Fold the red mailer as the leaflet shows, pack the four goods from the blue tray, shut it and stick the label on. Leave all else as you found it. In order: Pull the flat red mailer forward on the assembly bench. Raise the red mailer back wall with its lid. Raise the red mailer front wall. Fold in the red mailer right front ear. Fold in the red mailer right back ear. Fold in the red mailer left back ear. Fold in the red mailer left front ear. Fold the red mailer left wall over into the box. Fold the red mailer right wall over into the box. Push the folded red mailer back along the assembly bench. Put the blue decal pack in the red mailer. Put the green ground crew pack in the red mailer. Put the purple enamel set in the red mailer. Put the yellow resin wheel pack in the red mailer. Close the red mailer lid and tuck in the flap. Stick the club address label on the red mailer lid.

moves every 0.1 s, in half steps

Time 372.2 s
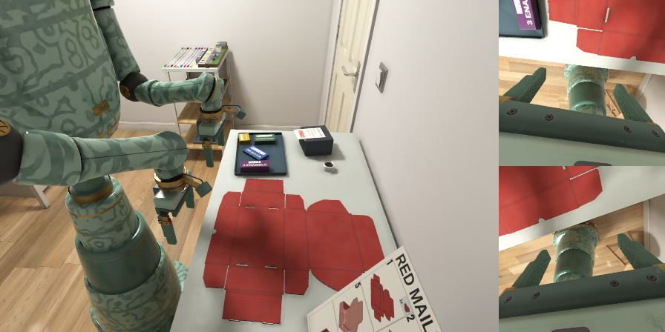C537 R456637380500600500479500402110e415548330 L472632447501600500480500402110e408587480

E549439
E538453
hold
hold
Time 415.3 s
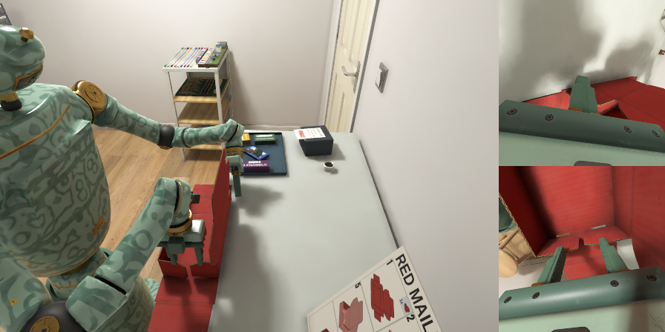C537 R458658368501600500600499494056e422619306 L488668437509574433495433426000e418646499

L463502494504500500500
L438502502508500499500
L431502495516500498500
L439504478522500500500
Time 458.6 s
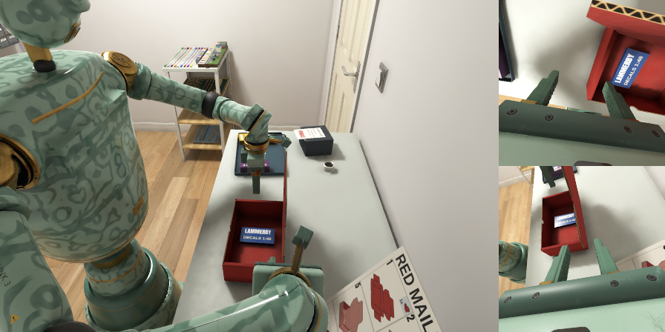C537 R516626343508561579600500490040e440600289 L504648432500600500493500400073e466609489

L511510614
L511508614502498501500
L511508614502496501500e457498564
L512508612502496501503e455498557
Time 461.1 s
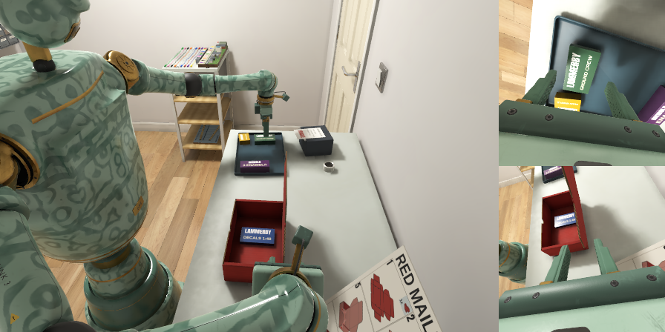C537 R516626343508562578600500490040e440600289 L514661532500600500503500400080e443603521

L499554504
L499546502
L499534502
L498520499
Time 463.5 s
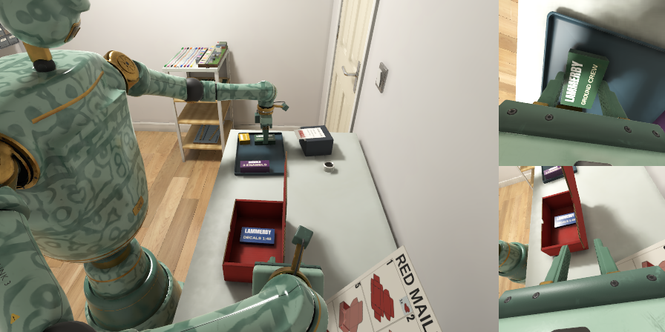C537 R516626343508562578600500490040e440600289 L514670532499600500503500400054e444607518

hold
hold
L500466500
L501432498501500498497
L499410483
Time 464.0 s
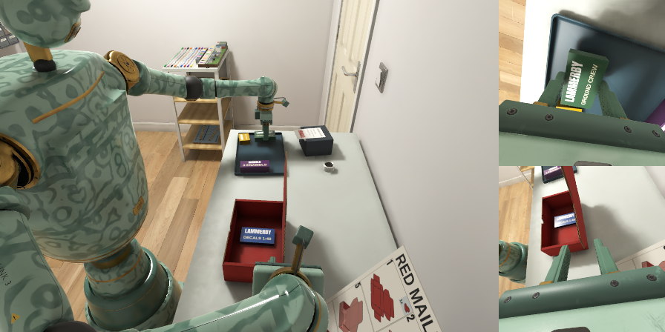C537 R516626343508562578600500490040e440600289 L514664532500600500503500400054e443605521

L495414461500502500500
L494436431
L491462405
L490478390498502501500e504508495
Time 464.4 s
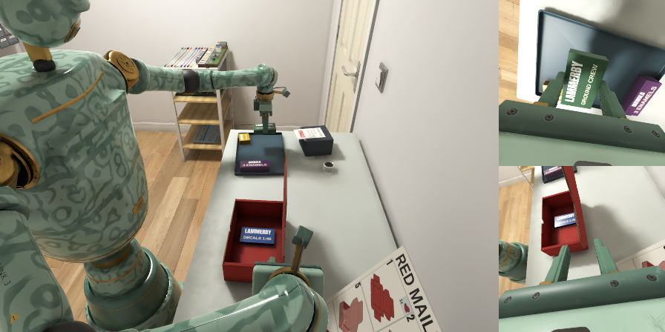C537 R516626343508561578600500490040e440600289 L513650519500600501503501400054e441601524

L489480384498504501500e512512487
L490484382
L489486384500504500500
L489490384
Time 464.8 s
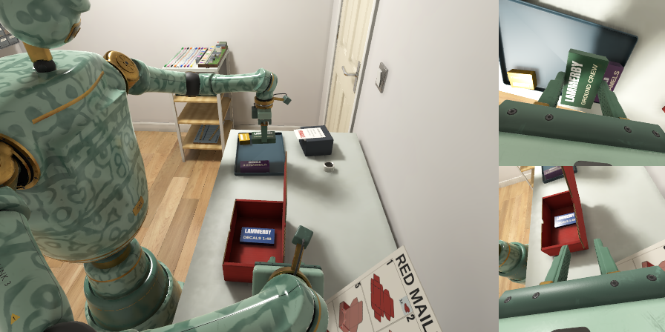C537 R516626343508562578600500490040e440600289 L511647496500600501500501400054e444603521

L489492384498504501500
L489496386
L489498384498504499500e539518455
L489500384e541520448
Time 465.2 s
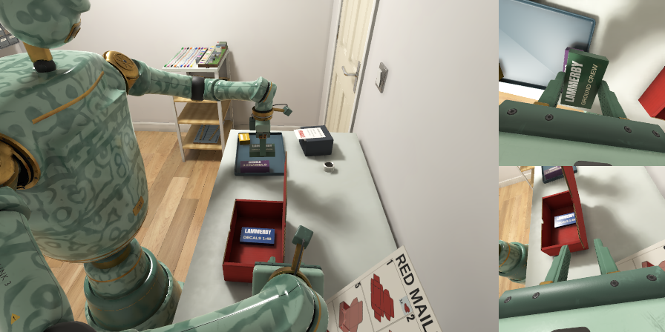C537 R516626343508562578600500490040e440600289 L509646472500600500498500400054e451605514

L489498384500502500500e543516442
L488498388499502502500
L488498388500504500500
L489500386498504499500
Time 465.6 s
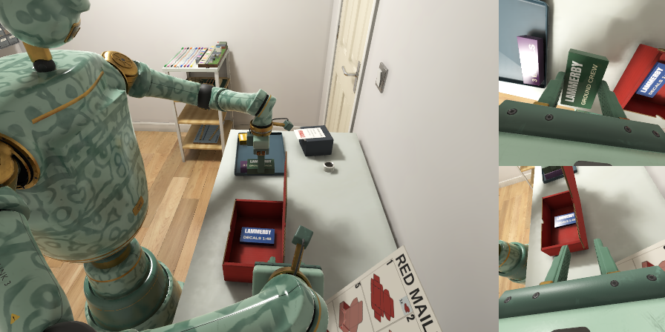C537 R516626343508562578600500490040e440600289 L507646448500600501496501400054e461607501

L489498386498504499500e540510424
L489498386e536510417
L489498386500502500500e533504414
L489498386498502499500e527500410
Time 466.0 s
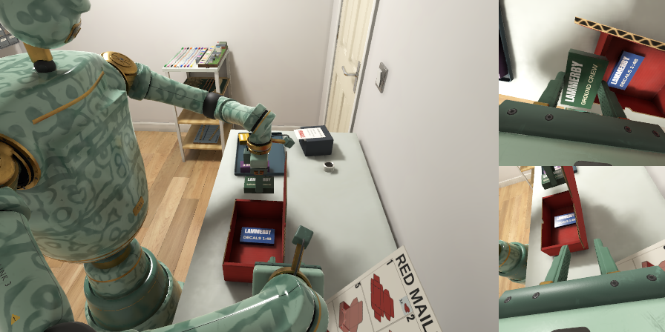C537 R516626343508562578600500490040e440600289 L505646424500600501494501400054e469608484

L489498386498504499500e522500406
L490498388e517498405
L490498390498504499500e511496403
L490500390e505494401
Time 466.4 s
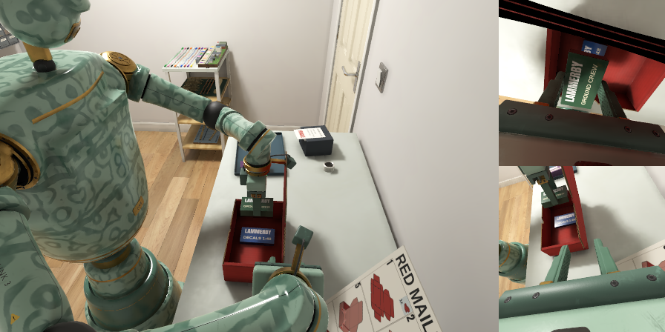C537 R516626343508562578600500490040e440600289 L503646401500600500492500400054e472607464

L489500392e499492399
L491498407500502500500e493492412
L494498431
L497498463499502498500
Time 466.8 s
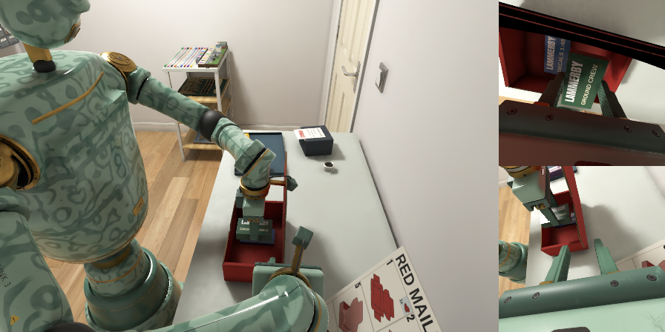C537 R516626343508561578600500490040e440600289 L501646381499600501491501400054e472605445

hold
hold
L499500502
hold
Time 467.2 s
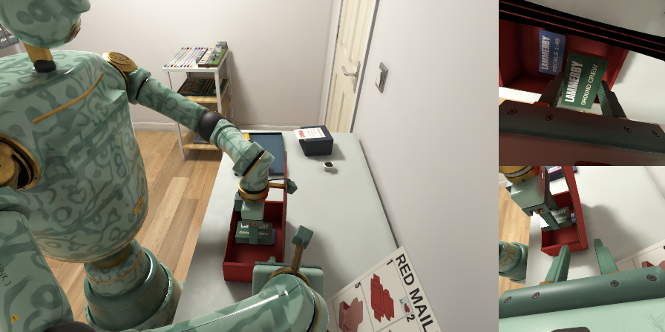C537 R516626343508561578600500490040e440600289 L501646380500600500490500400054e471605444

hold
L501524496
L500552494
L498574493
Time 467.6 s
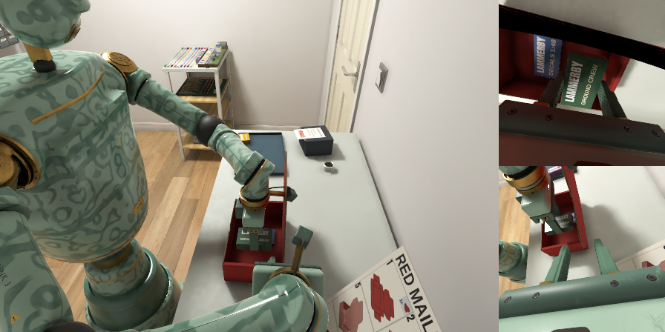C537 R516626343508562578600500490040e440600289 L501653379500600500490500400054e470608443

L499578498
L499570502
L499558502
L498544499
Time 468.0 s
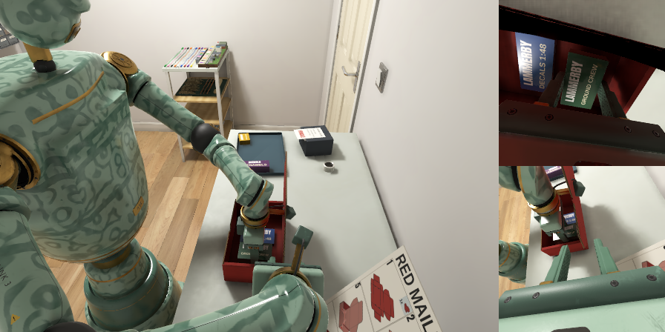C537 R516626343508562578600500490040e440600289 L502668379500600500490500400054e466613442

L498532499500500500515
L498516499
hold
hold
L499500502
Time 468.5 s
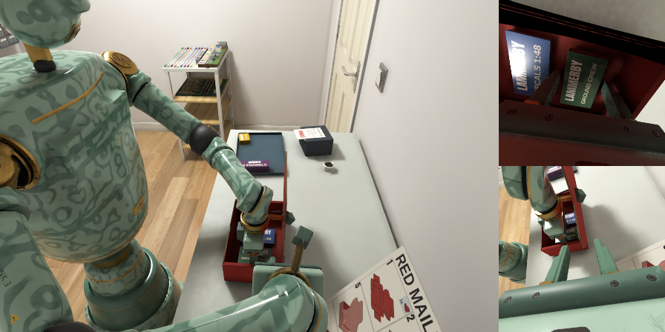C537 R516626343508561578600500490040e440600289 L501671379500600500490500400069e465615441

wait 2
L500498500
hold
L498494499
L496468501
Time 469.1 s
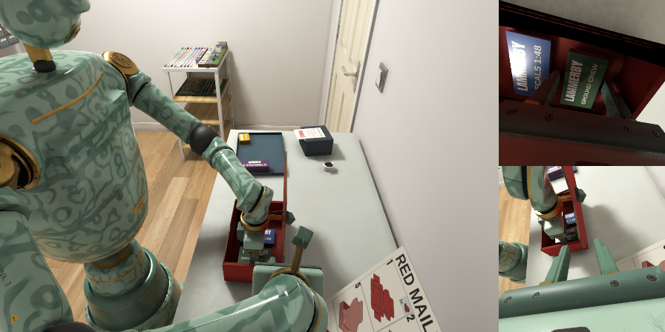C537 R516626343508561578600500490040e440600289 L501670379500600500490500400069e465615441

L493436502
L489408501
L488396505
L490412520
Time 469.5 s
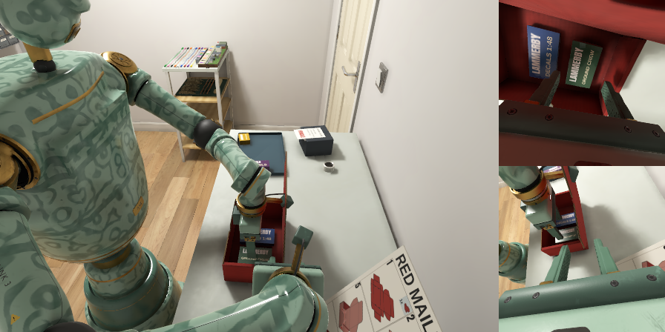C537 R516626343508561579600500490040e440600289 L499654379500600500490500400069e469610444

L494438540
L499474571499498502500
L502496595499496502500
L503510612501496502500e494518601
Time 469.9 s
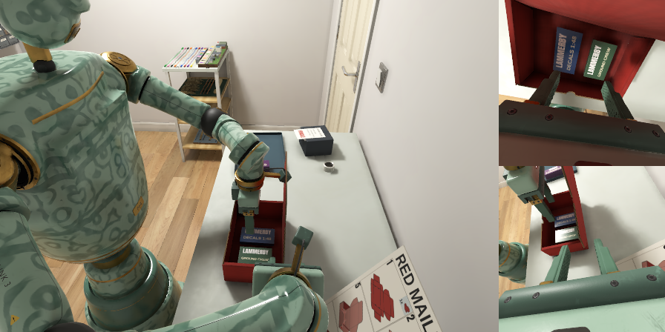C537 R516626343508561579600500490040e440600289 L499646392500600499491499400069e472608458

L504512616502496501500e487518603
L504512616502496501500e481514603
L502512616502496501497e475510601
L504512618501496502497e468508597
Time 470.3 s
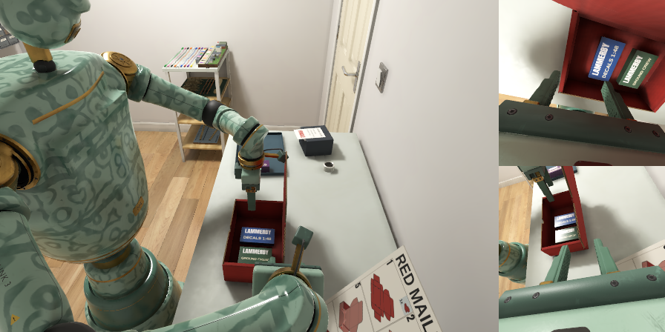C537 R516626343508561579600500490040e440600289 L500649415501600500494500400065e469611479

L504514616499496502500
L504512616500496500500
L504512616502496501500
L503512614502496501500e453498573
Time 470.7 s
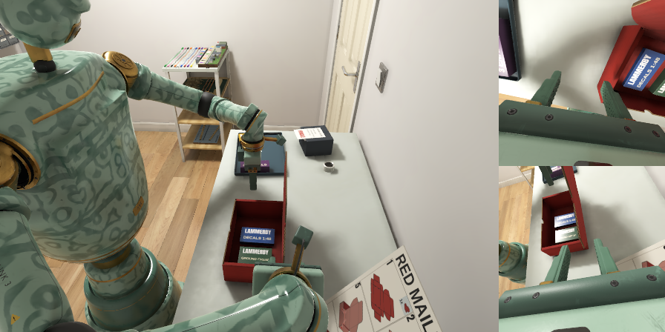C537 R516626343508561579600500490040e440600289 L501651439500600499497500400066e460611498

L503512614502496501500e448500568
L503510614e449496564
L505510614500496500500e450490560
L505512608500496500500e452488554
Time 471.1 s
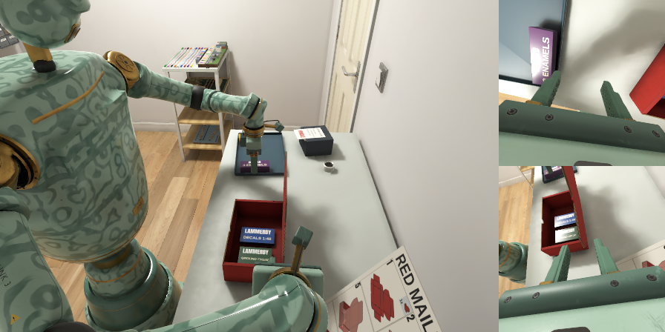C537 R516626343508561578600500490040e440600289 L502654463500600500499500400066e449611512

L504510597e457488543
L502506570502498501500
L501502544
L500502519
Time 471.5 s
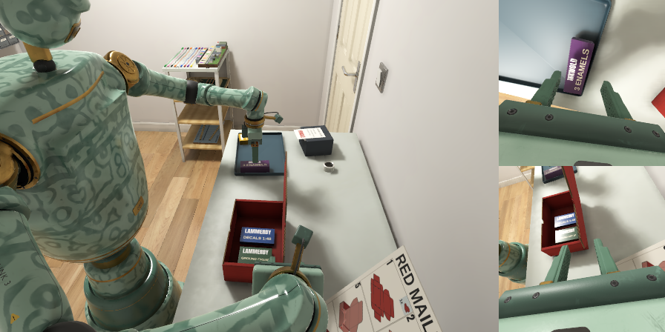C537 R516626343508562578600500490040e440600289 L503655479500600500501500400066e443608518

hold
hold
hold
L496520501
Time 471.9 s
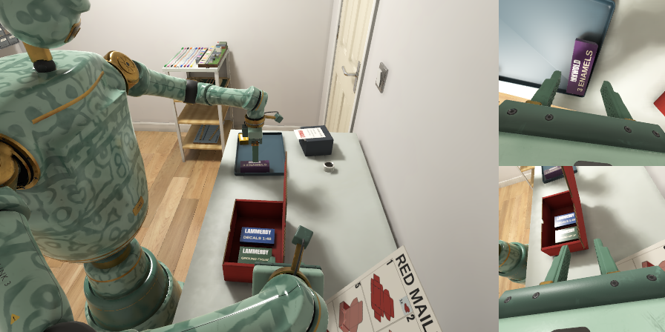C537 R516626343508561578600500490040e440600289 L503655479500600500501500400066e442608518

L495542503
L495554503500498500500
L498552501
L496544499
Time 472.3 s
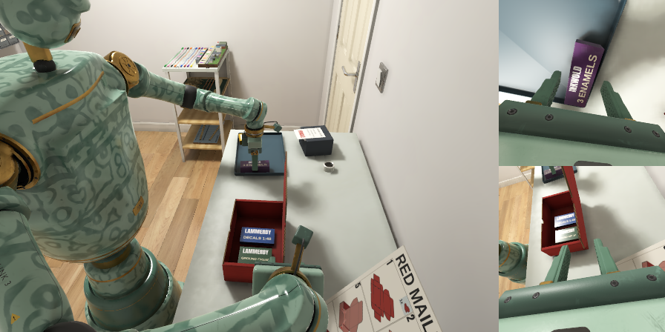C537 R516626343508562578600500490040e440600289 L502666480500600500501500400066e440613517

L498536499
L500520500
hold
L498500501
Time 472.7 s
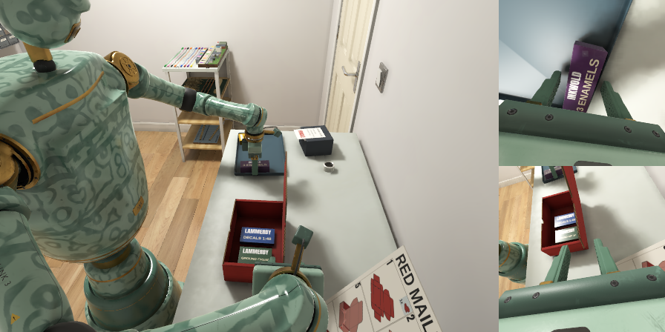C537 R516626343508562578600500490040e440600289 L502670480500600500501500400066e439615516

L498498501500500500497
hold
L500498500500500500497
hold
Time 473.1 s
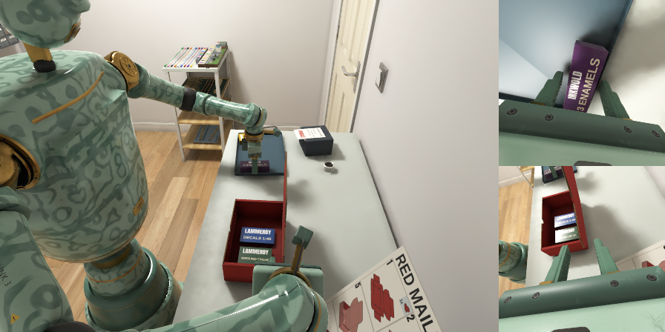C537 R516626343508562578600500490040e440600289 L502670480500600500501500400060e439615516

L498500499500500500497
hold
L500500500500500500497
hold
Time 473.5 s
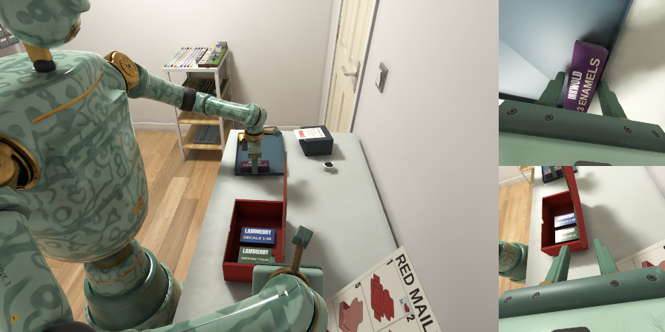C537 R516626343508561578600500490040e440600289 L502670480500600500502500400054e439615516

L500498500500500500497
hold
L498498499500500500497
hold
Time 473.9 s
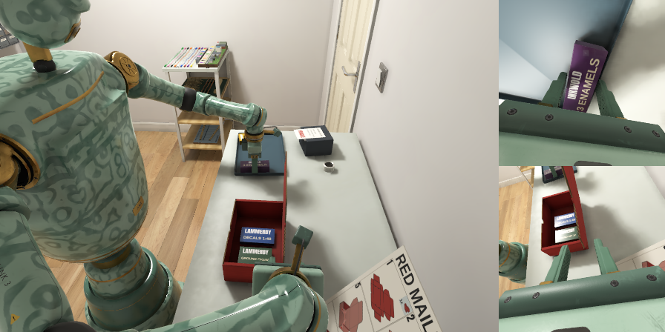C537 R516626343508561578600500490040e440600289 L502670480500600500501500400048e439615516

L498500499500500500497
hold
L500500500500500500497
hold
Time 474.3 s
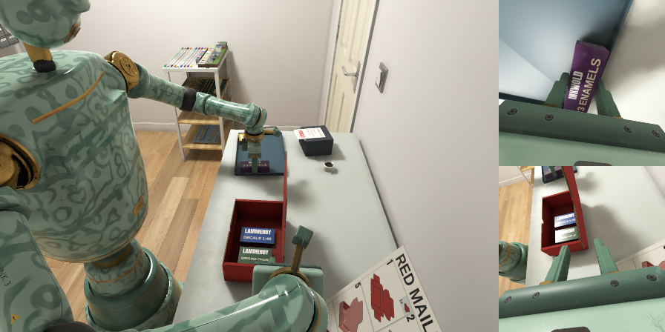C537 R516626343508561578600500490040e440600289 L502670480500600500502500400042e439615516

L500500500500500500497
hold
L498498499500500500497
hold
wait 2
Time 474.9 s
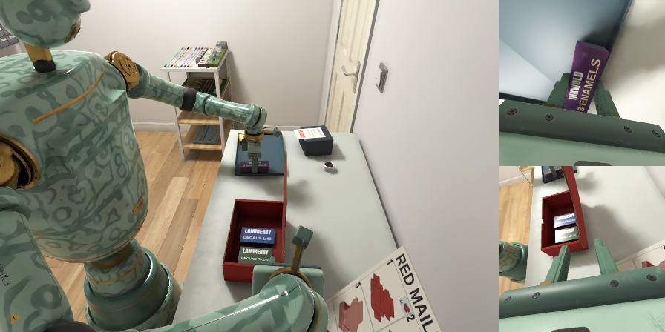C537 R516626343508562578600500490040e440600289 L502670480499600500501500400039e439615516

L499468502
L500436500e509476513
L497412489
L490408470500502500500
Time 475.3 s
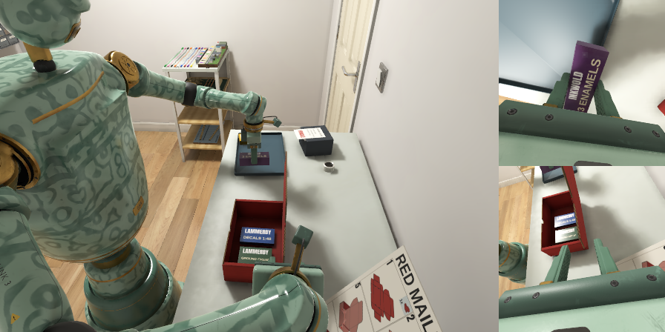C537 R516626343508562578600500490040e440600289 L501657478500600500501500400039e441611518

L480422442
L473444418500504500500
L468456405
L467460404500504500500e546494466
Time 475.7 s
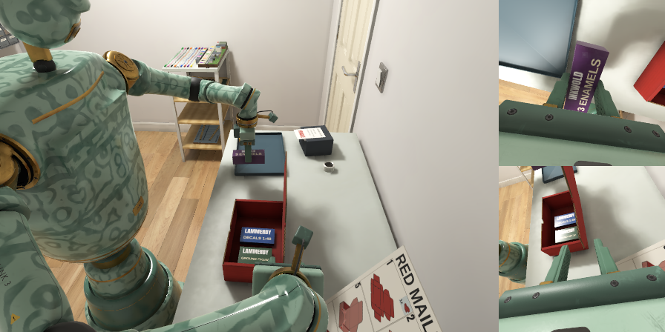C537 R516626343508562578600500490040e440600289 L496646462500600501499501400039e448605516

L467460402498504499500
L470464399498504501500
L480472395499504502500
L491482393500506500500e559496422
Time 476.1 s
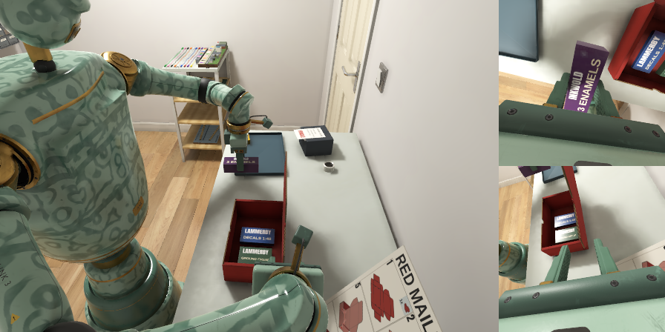C537 R516626343508562578600500490040e440600289 L491639441500600501496501400039e460603506

L509496394e550510411
L523510396498504499500e542518404
L533518399498504499500e535520400
L537520400498504499500e525520399
